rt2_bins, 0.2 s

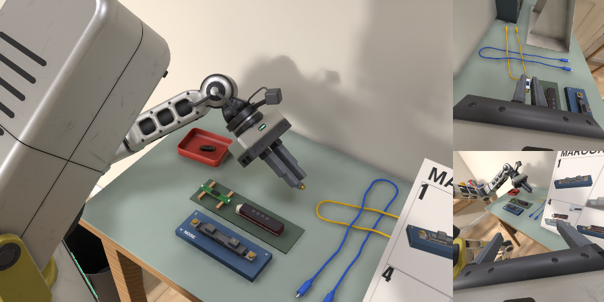R 308 -289 199, 40 82 -41, 90 -44 0, 110. L 525 103 75, 22 -81 -54, -97 -26 0, 11. Base. Camera 71 -372 759, 40 61 -69, 82 -57 -3

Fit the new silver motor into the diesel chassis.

0 128 128 128 128 128 128 0 93 129 128 129 127 130 239 128 128 128
